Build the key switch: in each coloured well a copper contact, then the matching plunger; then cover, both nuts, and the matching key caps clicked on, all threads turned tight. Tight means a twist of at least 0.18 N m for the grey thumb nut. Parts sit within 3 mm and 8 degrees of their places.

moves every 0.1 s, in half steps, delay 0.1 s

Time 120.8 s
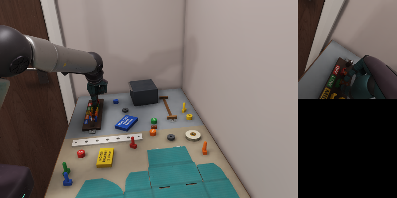C527 R441608467493600500490500600001t515536624i516559625m507545565r490542557l478541553e430525360

hold
hold
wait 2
R498500499
R498504499
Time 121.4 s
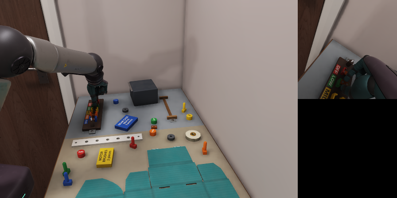C527 R441609467493600499490500600001t515536624i516559625m507545565r490542557l478541553e430525361

R496506498
R496510498
R496510498
R498512499
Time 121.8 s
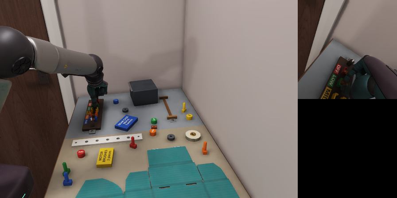C527 R441610467493600500490500600001t515536625i516559625m507545565r490542557l478541553e431526361

R498510499
R498510499
hold
hold
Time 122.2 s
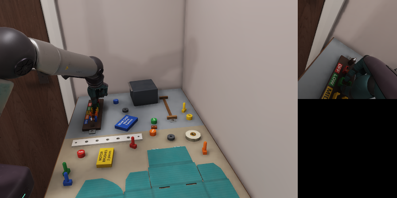C527 R441612468493600499490500600001t515536625i516559625m507545565r490542557l478541553e431526361

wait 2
Rt500504499i501497499
R498500499t500499500i500499500
Rt500498500i500502500
Rt500496500i499504500
